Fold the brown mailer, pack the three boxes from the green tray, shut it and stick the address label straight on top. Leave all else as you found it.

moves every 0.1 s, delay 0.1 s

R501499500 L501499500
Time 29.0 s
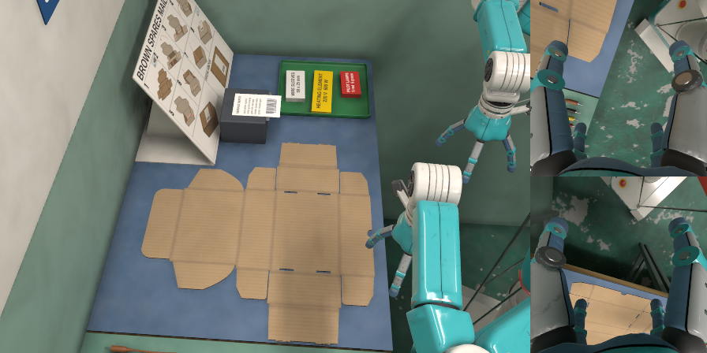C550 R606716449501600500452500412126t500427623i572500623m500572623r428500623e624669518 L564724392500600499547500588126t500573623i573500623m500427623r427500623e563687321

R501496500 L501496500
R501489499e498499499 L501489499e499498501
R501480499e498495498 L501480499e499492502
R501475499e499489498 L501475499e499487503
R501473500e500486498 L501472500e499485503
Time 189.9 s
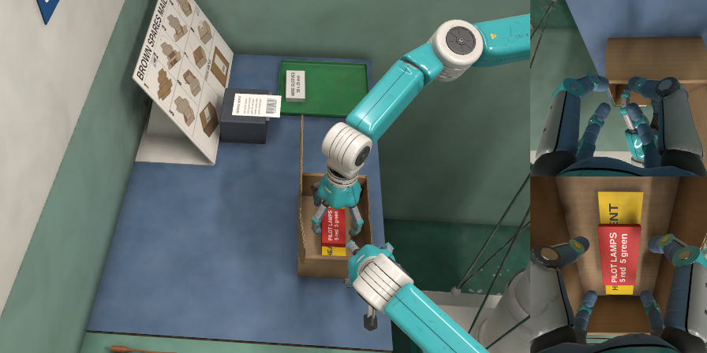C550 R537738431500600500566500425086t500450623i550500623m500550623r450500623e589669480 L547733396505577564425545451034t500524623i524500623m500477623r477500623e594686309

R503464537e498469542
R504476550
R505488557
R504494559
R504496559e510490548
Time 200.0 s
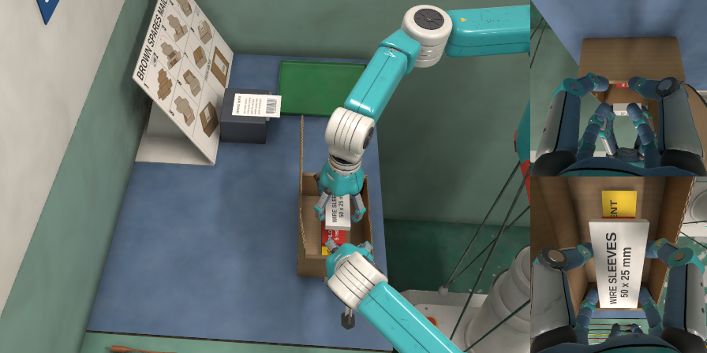C550 R537733429500600500566500425068t500460623i541500623m500541623r459500623e578677489 L537733396505577564425545451034t500524623i524500623m500477623r477500623e585686310

Ri486497497r514497497e502524499
Ri486497497r514497497
R501499500i486497497r514497497
Ri486497497r514497497
Ri486497497r514497497
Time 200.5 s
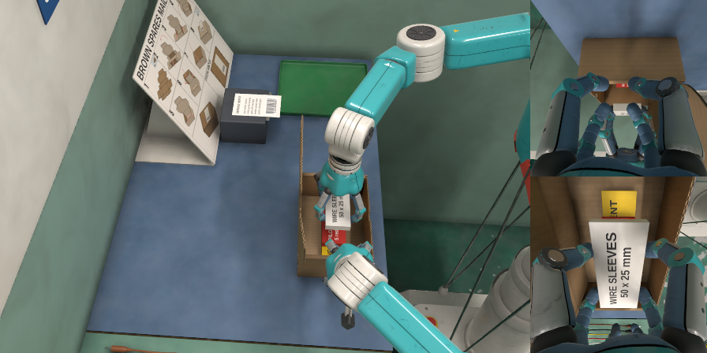C550 R537733429500600500566500425068t500460623i541500623m500541623r459500623e579683488 L537733396505577564425545451034t500524623i524500623m500477623r477500623e585686310

Ri486497498r514497497
R501499500i486497498r514497497
R500507501i486497497r514497497
R500519501i485497497r514497497
R501525501i485497497r514497497
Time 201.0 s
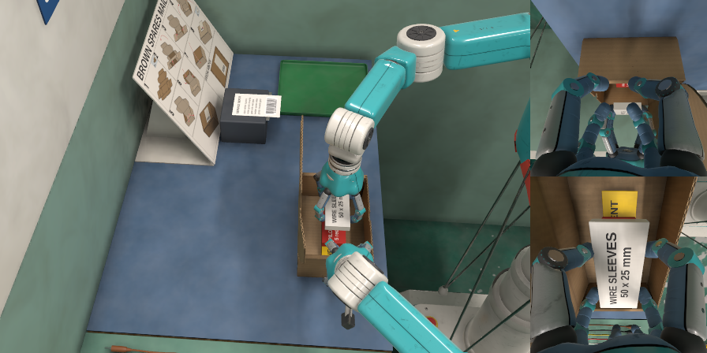C550 R537735429500600500566500425068t500460623i541500623m500541623r459500623e579683488 L537733396505577564425545451034t500524623i524500623m500477623r477500623e585686310

R501525500i486497497r514497497
R501520500i486497497r514497497
R501514500i486497497r514497497
R500508500i486497498r514497497
R501504500t500508498i488497498m500488498r512497498
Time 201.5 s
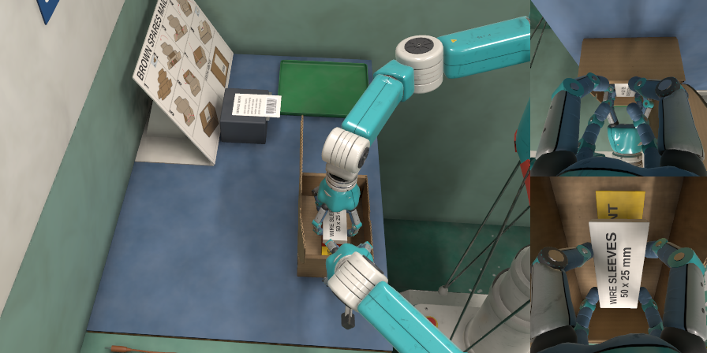C550 R537747430500600500566500425068t500460623i541500623m500541623r459500623e580690488 L537733396505577564425545451034t500524623i524500623m500477623r477500623e585686310

R501501500t500503499i495499499m500495499r505499499
Rt500499500i501500500m500501500r499500500
Rt500498500i502500500m500502500r498500500
Rt500497500i503500500m500503500r497500500
Rt500496500i504500500m500504500r496500500
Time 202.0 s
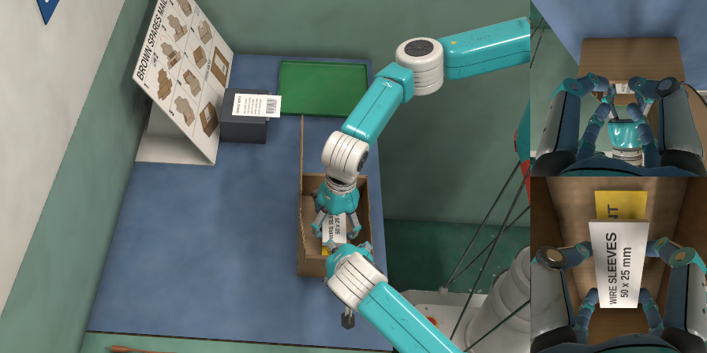C550 R537748430500600500566500425073t500457623i544500623m500544623r456500623e580691487 L537733396505577564425545451034t500524623i524500623m500477623r477500623e585686310

Rt500494500i506500500m500506500r494500500
hold
Ri502500500m500503500r497500500
Rt500499500m500501500r499500500
hold
R501489500
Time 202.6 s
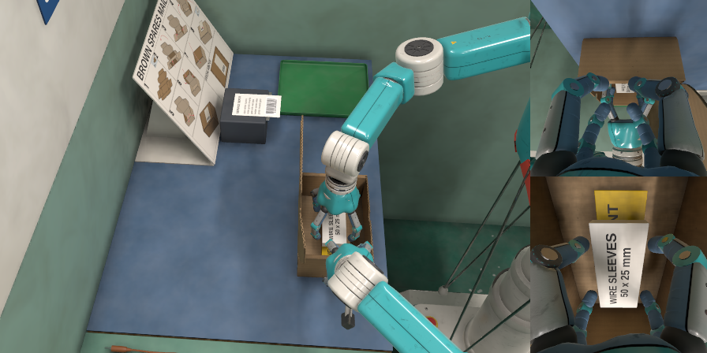C550 R537748430500600500566500425084t500451623i549500623m500549623r451500623e580691487 L537733396505577564425545451034t500524623i524500623m500477623r477500623e585686310

R501477500t500503500i497500500m500497500r503500500
R501467500t500511500i489500500m500489500r511500500
R501460500500500501500t500512500i488500500m500488500r512500500
R503457503500500503500t500512500i488500500m500488500r512500500
R504457506500500506500t500511500i488500500m500488500r512500500
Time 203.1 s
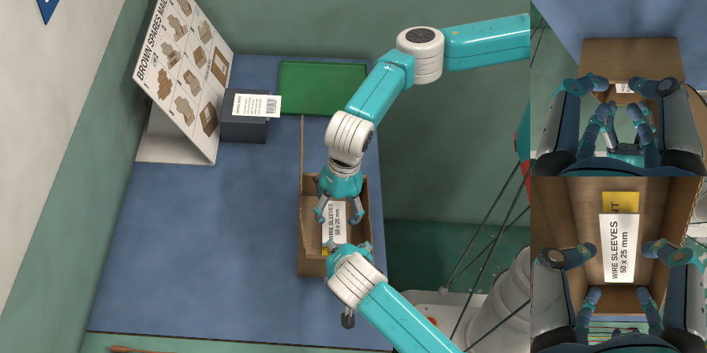C550 R537731430498600500566501425062t500463623i538500623m500538623r462500623e579682490 L537733396505577564425545451034t500524623i524500623m500477623r477500623e585686310

R502458508501500508500t500511500i488500500m500488500r512500500
R498457506501500508500t500511500i488500500m500488500r512500500
R496457505501500508500t500506500i494500500m500494500r506500500
R495458504501500508500t500504499i494500498m500493498r507500498
R494458504500500508500t500504500i495500500m500495500r505500500 L501499501
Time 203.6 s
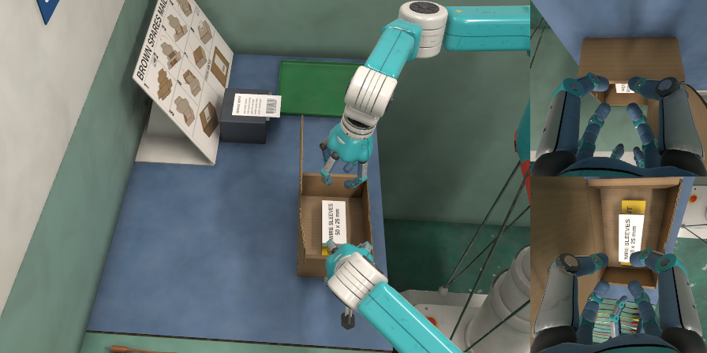C550 R535708433483599501565512425035t500476623i525500623m500525623r476500623e578670495 L537733396505577564425545451034t500524623i524500623m500477623r477500623e585686310

R493458504500500508500t500503499i495500498m500495498r505500498 L501500502
R490459504501500508500t500500501i501500501m500500501r500500501 L501501503
R486461503501500509500t500501500i499500500m500498500r502500500 L501501503500499500500
R479469502500500507500t500505499i493500498m500492498r507500498 L500500502
R472478502500500504500t500501500i500500501m500499500r501500500 L500500502
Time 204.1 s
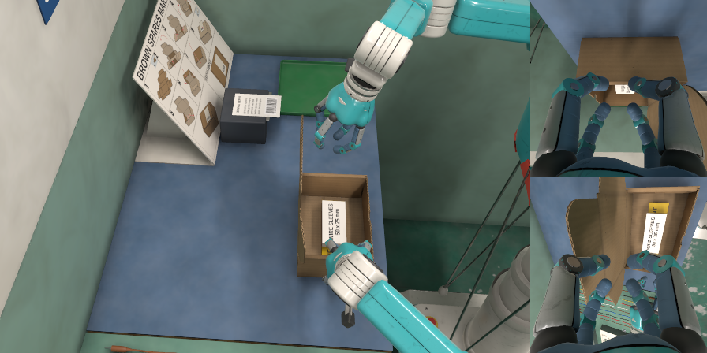C550 R527688435469595502563522425026t500480623i520500622m500519622r481500622e579659493 L537734398504577564426545451034t500524623i524500623m500477623r477500623e585687311

R473488502t500504499i495500498m500494498r505500498 L500500503
R479495501t500498501i502500502m500504502r497500502 L501500503
R488498500i502500501
hold
R501499500m500502500 L501499500
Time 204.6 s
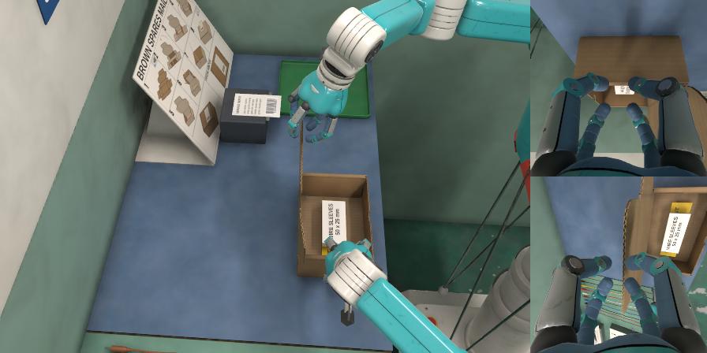C550 R517685436468595502562523425027t500480623i520500623m500520623r480500623e580656486 L537734399504577564426545451034t500524623i524500623m500477623r477500623e584687311

Rr499500500
hold
R501504499500500499500 L501503500
R501511499500500497500 L501507500
R500518499500500493500 L501510500
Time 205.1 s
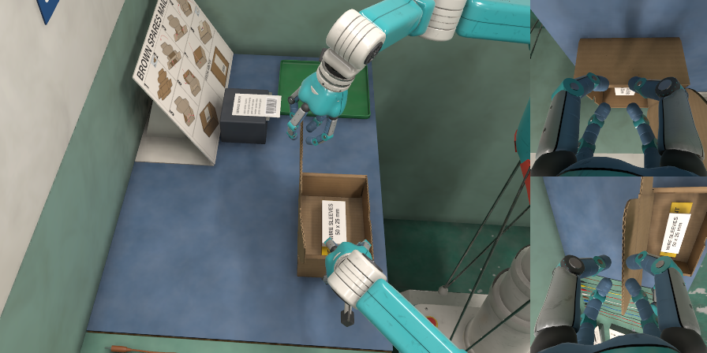C550 R517688436469595502563522425028t500479623i521500623m500521623r480500623e580657486 L537736399504577564426545451034t500524623i524500623m500477623r477500623e584688312

R499523500499500490500 L501510500
R499526500499500489500 L501509499
R498527500499500489500 L501508499
R499525500500500492500 L501505500500499500500
R499521500500500497500t500498500i502500500m500502500r498500500
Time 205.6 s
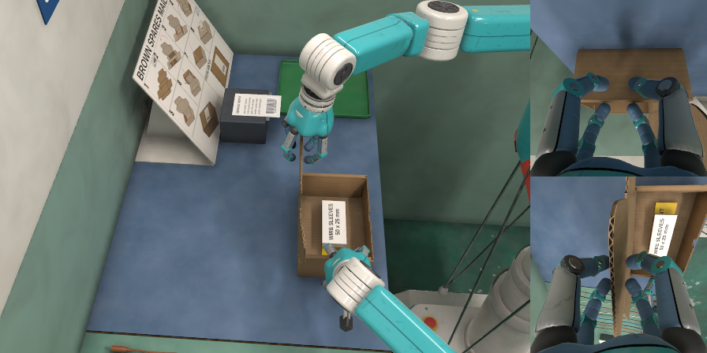C550 R517701436487599501565509425028t500479623i521500623m500521623r480500623e581662478 L537740399504576564426545451034t500524623i524500623m500477623r477500623e585690312

R498513501500500505500
R500505500501500513500e492508532 Lm500499500
R502500500501500519500
R504498500501500524500
R505497500502500527500
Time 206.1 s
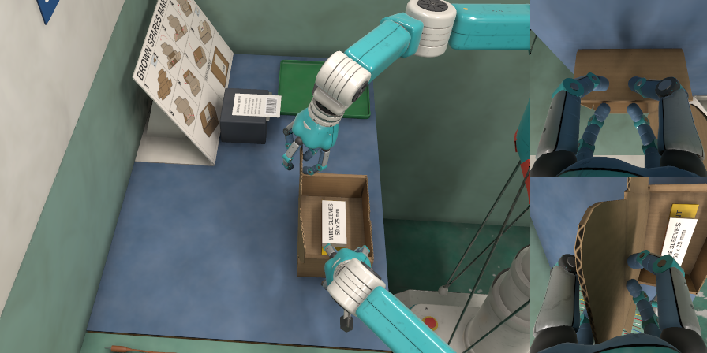C550 R516706436462592503561527425031t500477623i523500623m500523623r478500623e578668493 L537740399503576565426545451034t500524623i524500623m500476623r476500623e585691312

R507498500502500532500 Lm500500501r500500501
R507499500502500539500
R508501499503500543500i499500500m500498500
R507503499503500544500i498500500
R507505499502500544500
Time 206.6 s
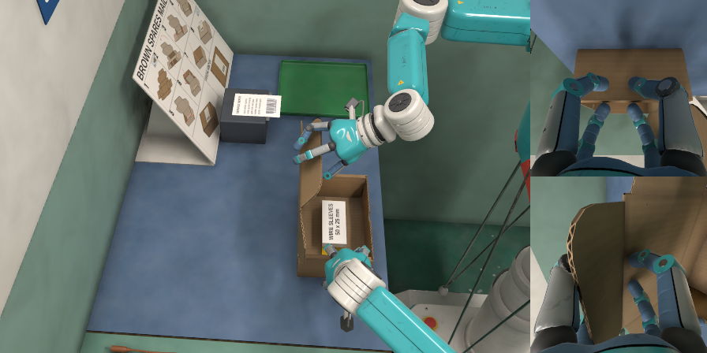C550 R519705436411544506527564428034t500477623i523500623m500525623r477500623e578673504 L537740399503576565426545451034t500524623i524500623m500476623r476500623e585691312

R507507499502500542500m500496500
R506508499503501538500i499500500
R506509500503501534500t500501500m500497500
R505508500502500526500r501500499
R504507500501501517500i501500500e501511485
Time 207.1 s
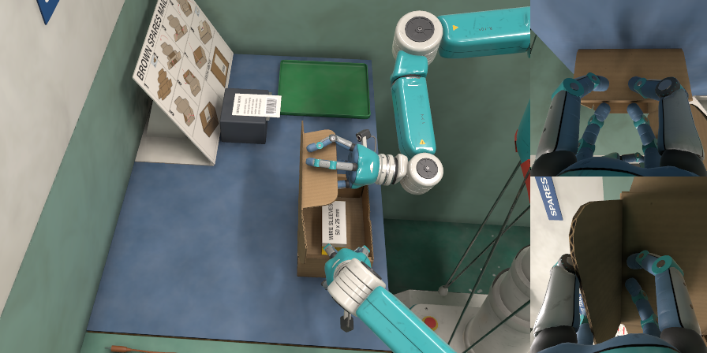C550 R523707435402482505483569430029t500478623i521500623m500520623r477500623e579685498 L537740399503576565426545451034t500524623i524500623m500476623r476500623e585691312

R502504500501501509500m500502500e501507491
Rt500498500i504500500m500504500r499500500e501504498
R497494501500501492500t500496500i506500500m500506500r497500500
R496488501499501480500t500496500r497500500 L501503499t500498500i498500500m500502501r502500501
R496485501499501470500t500497500i503500500r497500500 L500493494t500496499i495500499m500505499r505500499
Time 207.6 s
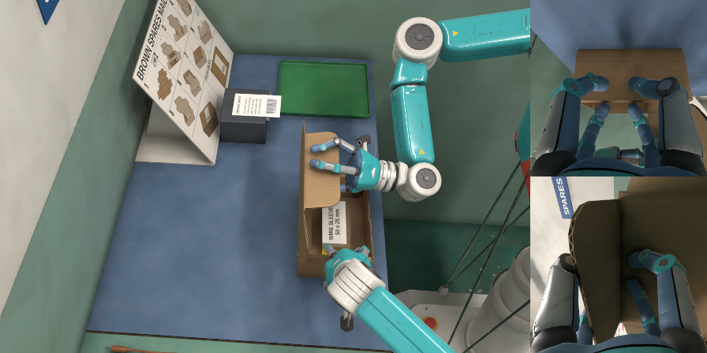C550 R523706435401488506488570429036t500474623i526500623m500524623r475500623e578683499 L537740399503576565426546451034t500523623i524500623m500476623r476500623e585690312

R496485501499501464500i500500501e499472516 L499479487t500492497i489500496m500511496r511500496
R497487503498500463500i499500500e500473514 L495460483498498500500t500499500i499500500m500501500r501500500
R498490509498500465500t500501500 L491450482496496500500t500502501e502469492
R500492522498499470500r501500500 L489447482495495499500i505500502e501467495
R502493535498499474500 L487448482496494499500e502470497
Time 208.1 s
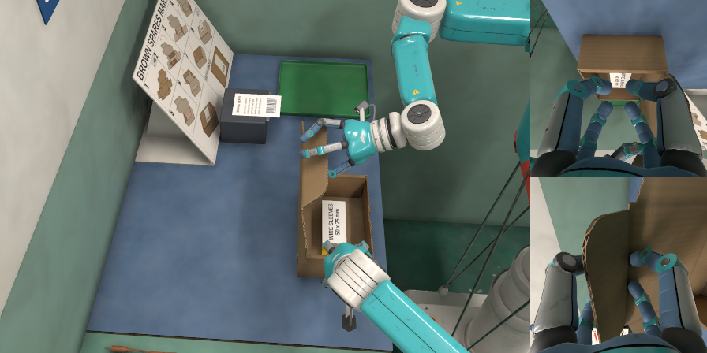C550 R521703440414550506531561427038t500474623i526500623m500526623r473500623e579671509 L533720390501579561429543444028t500521623i520500623m500480623r479500623e586678308

R503494545499500481500 L479456489495493500500r499500500
R503495550499500487500t500503500i498500500m500498500r502500500 L468465498494492500500m500499500
R500500550491496480500t500502500r501500500 L468480506494493499500
R495500545481492470500t500505498i493500498m500492498r507500498 L474488508496494499500
R495501533476490466500t500502500i497500500m500497500r503500500 L485493505
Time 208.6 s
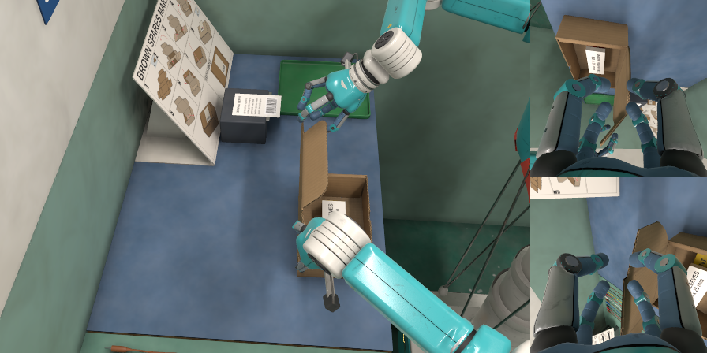C550 R522702463437577495553539424035t500476623i524500623m500524623r475500623e585667528 L520705388495584554437539433030t500522623i521500623m500479623r478500623e581670315

R495502519475489467500t500504499i495500498m500495498r505500499 L495497501499499501500
R494503511476490469500t500499501i501500501m500501501r499500501 L500499499
R494504509479491471500t500501499i497500499m500497499r502500499
R496504508483492477500t500499501i501500501m500502501r499500501
R499502504491496488500i501500501m500501501
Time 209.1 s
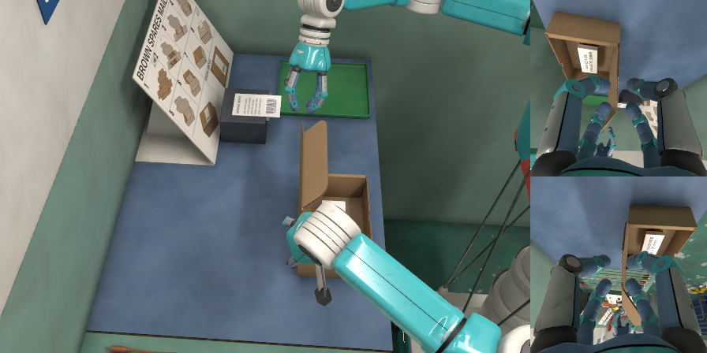C550 R519705472495586449568465435027t500479622i520500622m500520622r479500622e586675530 L517704389494585552438538431030t500522623i522500623m500478623r478500623e579669318

hold
hold
hold
hold
hold
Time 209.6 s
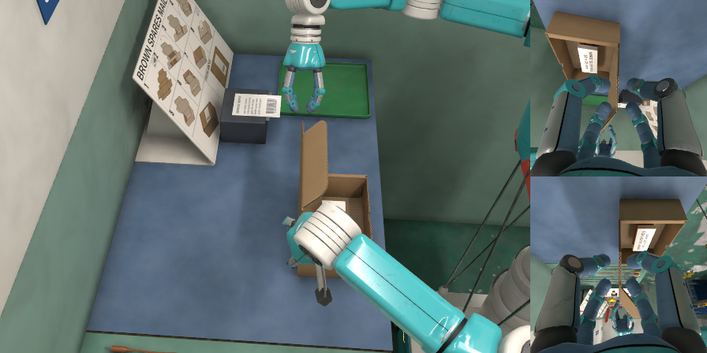C550 R519705472498585447567462436030t500478623i521500623m500522623r478500623e585675529 L517704389494585552438538431030t500522623i522500623m500478623r478500623e579669318

L500498500
hold
hold
hold
R503506495500499502500t500502499i499500499m500498499r501500499 L502506505500501501500t500498499i498500499m500503499r503500499
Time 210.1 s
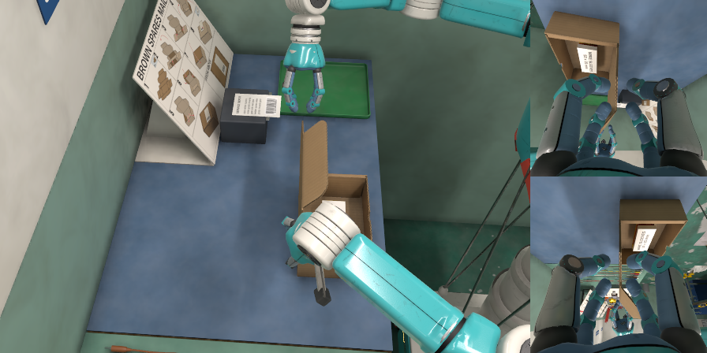C550 R519705472498585447567462436030t500478623i521500623m500522623r478500623e585675529 L517704389494585552438538431030t500522623i522500623m500478623r478500623e579669319

R504513490500499503500t500506498i493500497m500492497r507500497 L503514509500502503500t500494497i491500496m500510496r509500496
R502517489500500502500t500504500i497500500m500496500r503500500 L502518512t500499500i498500499m500503499r502500499
R501517489i498500501r502500501 L500517512t500495498i492500497m500509496r508500497e496506506
R500514490t500501500i499500500m500498500r501500500 L499513509t500490496i486500493m500514493r514500493
R500510493t500508497i489500496m500489495r511500496 L500508506t500500501i501500502m500499502r499500502
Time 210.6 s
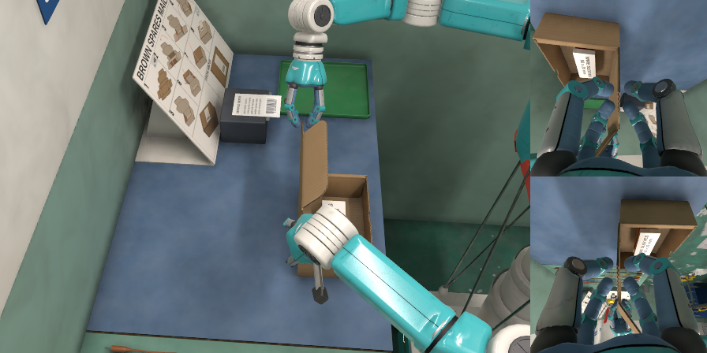C550 R520713467496585447569464437021t500482623i518500623m500517623r482500623e585680529 L517713394492585552436536432017t500517621i515500620m500486620r485500621e578672320

R501503496t500504500i496500500m500496500r504500500 L501503503t500501503i503500504m500497504r498500504
Rt500503501 Lt500502504i509500505m500491505r491500505
Rt500501502i500500503m500500503r500500503 Lt500498502m500494502r495500502
Rt500503501i498500501m500497501r502500501 Lt500495500r496500500
Rt500505500i496500500m500496500r504500500 L501499500t500494500i502500500
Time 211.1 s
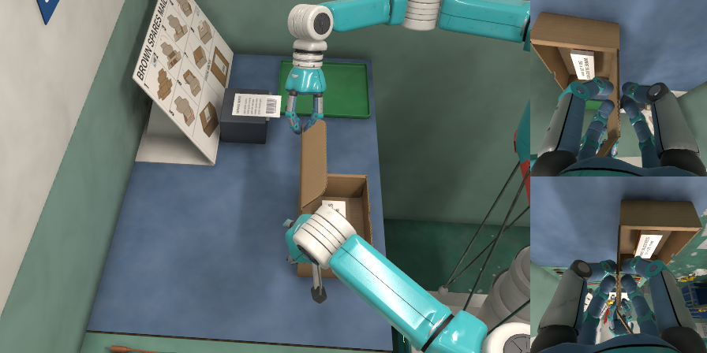C550 R520715466496585447568464437010t500488623i513500623m500512623r487500623e585681528 L517714395492585552436536432018t500513624i518500623m500482623r482500623e577673321

Rt500505500i494500500m500495500r505500500 Lt500494500
Rt500502500m500495500r505500500 Lt500494500
Rt500500499i500500499m500500499r505500500 Lt500494499
R501499500t500506496i492500495m500492495r507500496 Lt500496497i495500498m500506497r505500498
Rt500513493i483500490m500483490r515500490 Lt500491494i485500494m500515493r514500494
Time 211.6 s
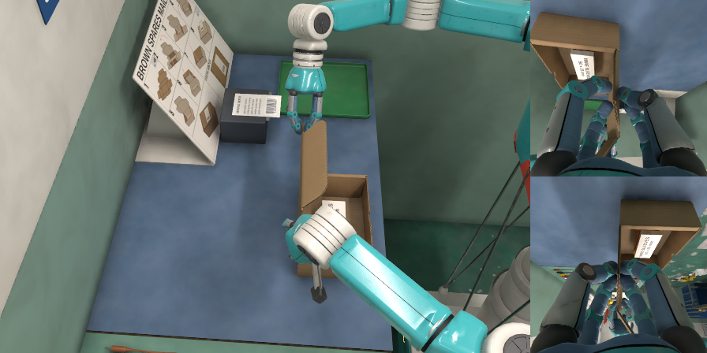C550 R520715466496585447568464437005t500491623i510500623m500510623r491500624e585681528 L517714395492585552436536432009t500505623i518500623m500483623r482500623e577673321

Rt500518489i476500483m500476483r522500483 Lt500487490i478500488m500522487r522500488
Ri477500484r522500484 Lt500491495i486500493m500513494r513500494
Rm500477484 Lt500492494i489500494m500510495r507500496
Rr521500485
Lt500491494i489501494r507500496
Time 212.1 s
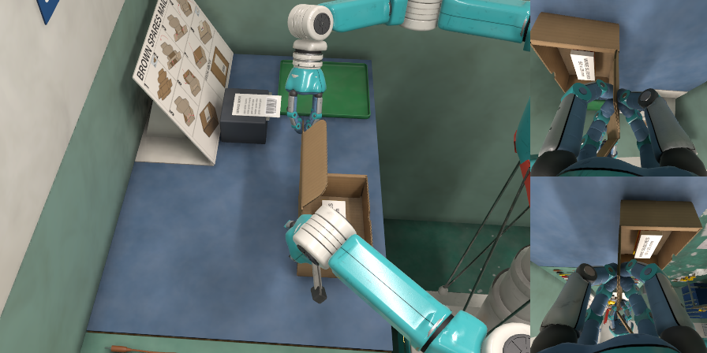C550 R520715466496585447568464437001t500493623i508500622m500508622r492500622e585681528 L517714395492585552436536432002t500504621i512500621m500489620r492500619e577673321

Lt500490494i489501494m499511495
Lt500489493i488501493m499511494r508500495
Li488502493m499511494
Li488502493m499512493
L501497499i487502493m499512493r509500495
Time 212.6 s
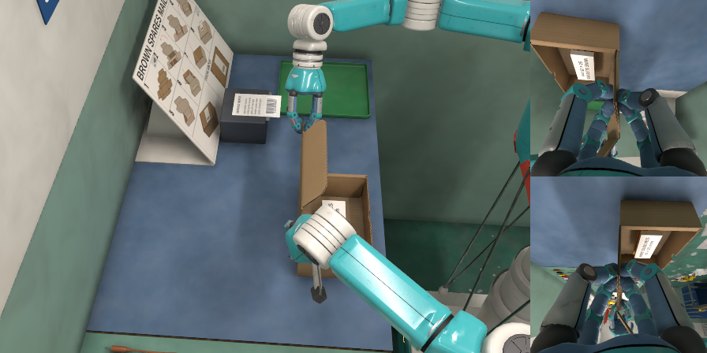C550 R520715466496585447568464437001t500493623i508500622m500508622r492500622e585681528 L517714395492585552436536432002t500504621i512500621m500489621r492500618e577673321

Li487502493m499512493
Lt500488492i487503492m499513492r510500494
Li487503492m498513492
Li486503492m498514492r510500493
R503498500500505500500 L503498500501496500500t499487491i485504491m498515491r512500492
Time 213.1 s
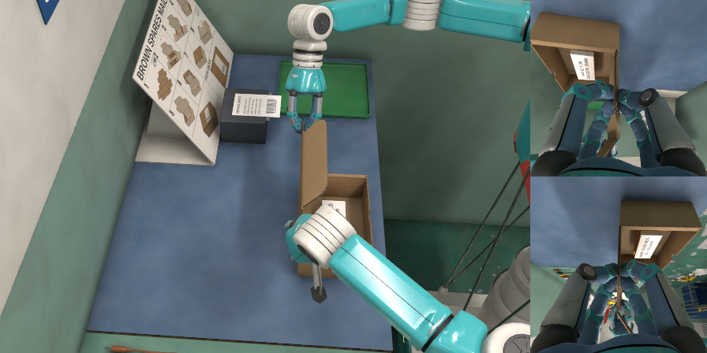C550 R520715466496585447568464437001t500493623i508500622m500508622r492500622e585681528 L517714395492585552436536432002t500504621i512500621m500489620r492500618e577673321

R506498500500513500500 L506498501501489500500t499487491i485504491m498515491
R510498498499524499500 L510498502500479498500t499487491i485504491m498515491
R514498496498535496500 L513498504501470495500t499486491i485505491m498515491
R517498493496540494500e512494521 L515498507503465494500t499486491i486505492m497515491
R517499489494542495500 L515499509504463495500t499486491i486505492m497515491
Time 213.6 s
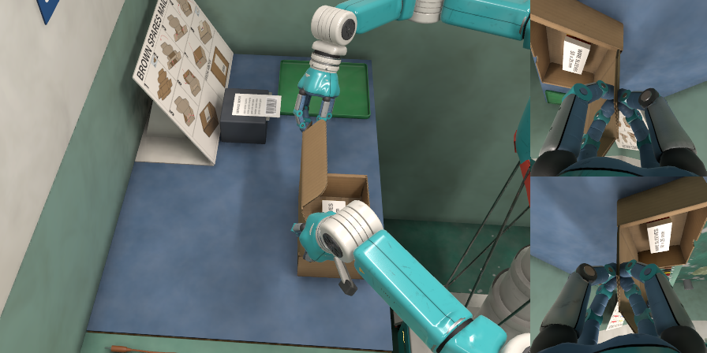C550 R525715464475585453528460413001t500493623i508500622m500508622r492500622e591681538 L521714397475585547472541413002t500504621i511500620m500489620r493500618e581669315

R517499486493542496500 L515498512506463496500t499486491i487506492m497515491
R516500484492540498500 L515499513508465498500t499486490i487506492m497515491e500490502
R514501482491538501500 L513500513509467501500t499486490i487506492m497515491
R512502482489535503500 L512501514510469503500t499486490i487506492m497515491
R511504484489530506500 L512502513511473505500t499486490i487507492m496515491
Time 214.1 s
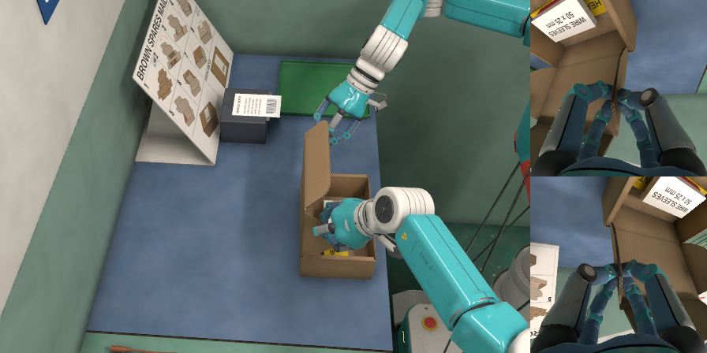C550 R531716458449580469469449420001t500493622i508500622m500508623r492500622e591680540 L527715402452580536524552418002t500505621i511500621m500489621r493500618e581665315

R511506485490525509500 L512504511511477508500t499486491i487507492m496515491
R513509488491518514500 L514507508510483513500t499486490i486507491m496515490
R516514492493509520500 L517512505509491519500t499485490i486507491m496515490
R519519495497502525500t500515491m501475482 L519516502507498525500t499485490i486508491m496515490
R519524497500499528500 L520521500505501528500t499485491i486508492m496516490
